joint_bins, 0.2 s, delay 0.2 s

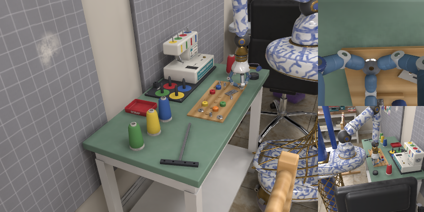R joints -20 52 1 134 5 -6 -43, 335 103 748, 1 0 -100, 52 86 0, 21, tips 0 -19 132, 16 9 132, -16 9 133. Torso joints 585. Base. Camera -53 1479 1470, 47 -73 -50, -86 -50 -10

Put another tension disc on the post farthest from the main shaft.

128 115 127 132 128 137 128 9 128 128 128 128 128 128 128 128 128 128 128 128 128
